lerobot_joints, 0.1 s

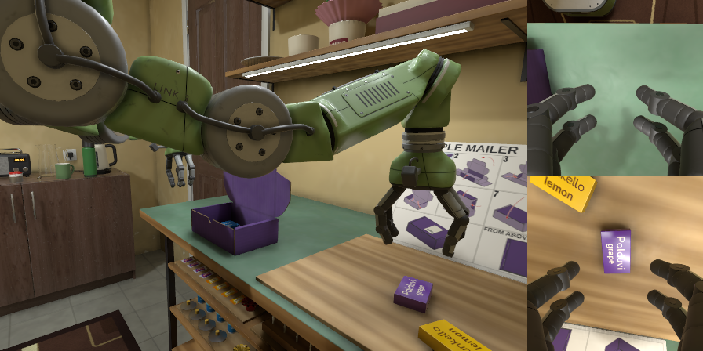R joints 15 0 59 51 50 -134 -68, 550 -320 956, 8 -2 -100, -24 97 -4, 72, tips 19 -44 147, 18 44 146, -18 44 146, -18 -44 147. L joints 36 -5 68 44 73 -150 -60, 453 412 952, 0 -21 -98, 0 98 -21, 42, tips 19 29 146, 18 -29 146, -18 -28 146, -18 29 147. Torso joints 762. Base. Camera 46 -523 1136, 62 77 -16, 78 -63 1
{"right_j1.pos": 14.9, "right_j2.pos": 0.4, "right_j3.pos": 59.3, "right_j4.pos": 51.3, "right_j5.pos": 50.4, "right_j6.pos": -134.5, "right_j7.pos": -68.4, "right_grip.pos": 57, "right_thumb_x.pos": 18.6, "right_thumb_y.pos": -44.0, "right_thumb_z.pos": 146.9, "right_index_x.pos": 18.4, "right_index_y.pos": 44.2, "right_index_z.pos": 146.3, "right_middle_x.pos": -18.4, "right_middle_y.pos": 43.8, "right_middle_z.pos": 146.5, "right_ring_x.pos": -18.4, "right_ring_y.pos": -43.6, "right_ring_z.pos": 146.5, "left_j1.pos": 35.7, "left_j2.pos": -4.6, "left_j3.pos": 67.8, "left_j4.pos": 44.0, "left_j5.pos": 72.8, "left_j6.pos": -150.3, "left_j7.pos": -59.6, "left_grip.pos": 33, "left_thumb_x.pos": 18.7, "left_thumb_y.pos": 28.9, "left_thumb_z.pos": 146.2, "left_index_x.pos": 18.4, "left_index_y.pos": -28.6, "left_index_z.pos": 146.3, "left_middle_x.pos": -18.4, "left_middle_y.pos": -28.0, "left_middle_z.pos": 146.0, "left_ring_x.pos": -18.4, "left_ring_y.pos": 29.1, "left_ring_z.pos": 146.6, "t1.pos": 762.1, "forward.pos": 0.0, "left.pos": 0.0, "turn_left.pos": 0.0}

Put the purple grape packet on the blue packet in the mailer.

{"right_j1.pos": 14.7, "right_j2.pos": 2.1, "right_j3.pos": 56.5, "right_j4.pos": 50.0, "right_j5.pos": 49.0, "right_j6.pos": -132.9, "right_j7.pos": -70.0, "right_grip.pos": 52, "right_thumb_x.pos": 18.6, "right_thumb_y.pos": -39.0, "right_thumb_z.pos": 146.9, "right_index_x.pos": 18.4, "right_index_y.pos": 39.1, "right_index_z.pos": 146.3, "right_middle_x.pos": -18.4, "right_middle_y.pos": 38.8, "right_middle_z.pos": 146.5, "right_ring_x.pos": -18.4, "right_ring_y.pos": -38.6, "right_ring_z.pos": 146.5, "left_j1.pos": 35.6, "left_j2.pos": -4.5, "left_j3.pos": 67.7, "left_j4.pos": 44.0, "left_j5.pos": 72.7, "left_j6.pos": -150.3, "left_j7.pos": -59.6, "left_grip.pos": 33, "left_thumb_x.pos": 18.7, "left_thumb_y.pos": 28.9, "left_thumb_z.pos": 146.1, "left_index_x.pos": 18.4, "left_index_y.pos": -28.7, "left_index_z.pos": 146.3, "left_middle_x.pos": -18.4, "left_middle_y.pos": -28.3, "left_middle_z.pos": 146.1, "left_ring_x.pos": -18.4, "left_ring_y.pos": 28.2, "left_ring_z.pos": 146.1, "t1.pos": 762.0, "forward.pos": 0.0, "left.pos": -0.1, "turn_left.pos": 0.0}
